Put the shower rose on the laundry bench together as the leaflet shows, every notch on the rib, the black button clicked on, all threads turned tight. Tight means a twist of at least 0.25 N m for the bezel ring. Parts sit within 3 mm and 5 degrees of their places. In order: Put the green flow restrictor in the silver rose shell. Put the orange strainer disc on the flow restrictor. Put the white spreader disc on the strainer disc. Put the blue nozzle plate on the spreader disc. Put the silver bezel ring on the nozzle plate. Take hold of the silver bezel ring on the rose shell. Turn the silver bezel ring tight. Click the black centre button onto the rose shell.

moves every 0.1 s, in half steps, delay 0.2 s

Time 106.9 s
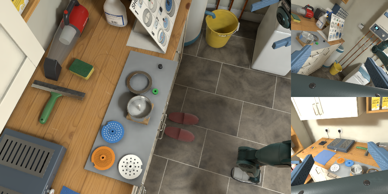C566 R566638361406513469468498595110e622694419 L536692259482507598589458520110e589749198

hold
B503502500
B510507500
B520513500
B531520500
B539526500
B545530500
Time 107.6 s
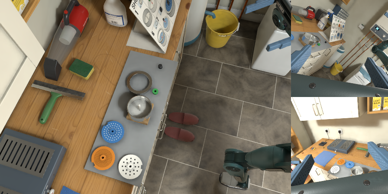C566 R560637358406513469468497595110e617694416 L530692256482507598589458520110e584749196

B549533500
B551534500
B551533500
B548531501
B543528501
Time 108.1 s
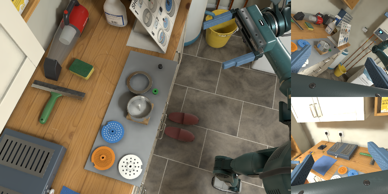C566 R531638345406513469468497595110e590694405 L501692244482507598589458520110e557749184

B537525500
B529519500
B520513500
B509506500
hold
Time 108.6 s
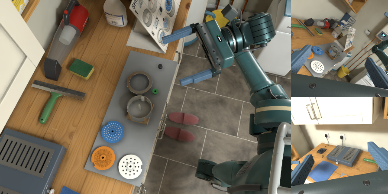C566 R508638335406513468468497595110e565694394 L478692234482507598588458520110e532749174

hold
hold
hold
hold
hold
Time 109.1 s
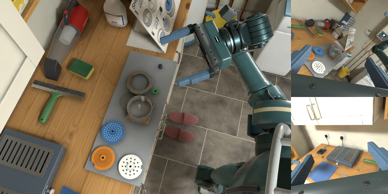C566 R507638335406513469468497595110e563693393 L477692233482507598589458520110e530749173

hold
R495508502499502497500
R476532507497508489500
R450570516493518476500
R431614526489530462500
R423656535487542454500e496532495
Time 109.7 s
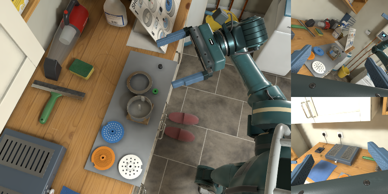C566 R503643336406518472472501596110e563694393 L477692233482507598589458520110e530749173

R431690542487550449500
R451710544490556449500
R479718546495558451500
R508702539499556461500
R530682533504552468500e514540496
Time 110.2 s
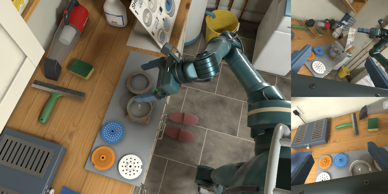C566 R486691346419558508520514597110e563704392 L477692233482507598588458520110e530749173

R541650525506542476500e515530497
R541610516507532483500e509528496
R534574510504522489500e506522497
R518536505501510494500
hold
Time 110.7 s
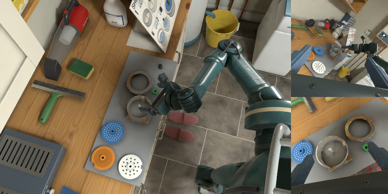C566 R495732354444573539558501581110e567714391 L477692233482507598589458520110e530749173

hold
hold
R504504514500500500460
R509512530499500497460
R512526544497500496460
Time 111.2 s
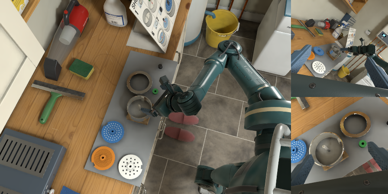C566 R496735354447574540560500580108e568716391 L477692233482507598589458520110e530749173

R515538552497500496460
R517548551497498496460
R518552546497498496500
R517544539
R514532528498500499500
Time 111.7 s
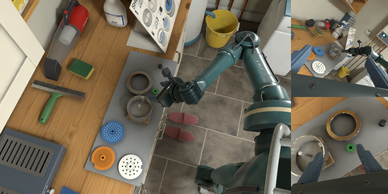C566 R500745367449577539560500580063e583709396 L477692233482507598589458520110e530749173

R507518516
hold
hold
hold
R494510503500500500493
R489522508
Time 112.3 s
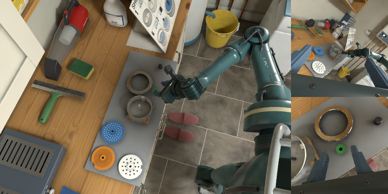C566 R502751372449577538560500580046e590704397 L477692233482507598589458520110e530749173

R484532512
R483536511
R485534510
R489528508498500499500
R493520505
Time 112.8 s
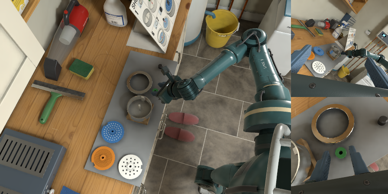C566 R499757374449578538560500580039e589707396 L477692233482507598589458520110e530749173

R496512503
R499506502
hold
hold
R501500498500502500461
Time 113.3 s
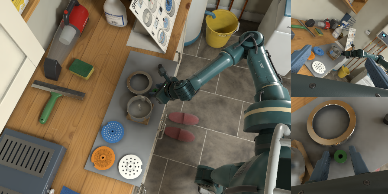C566 R498762376450578537560500580039e588709396 L477692233482507598589458520110e530749173

hold
hold
hold
hold
hold
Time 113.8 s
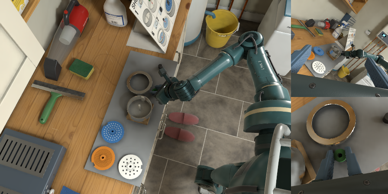C566 R498762376450578538561500580023e588710396 L477692233482507598589458520110e530749173

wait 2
R498482499502498501500
R497462494
R495440484500496500500
R490424472500492500500
R486422460501490498500
R480432445500488500500
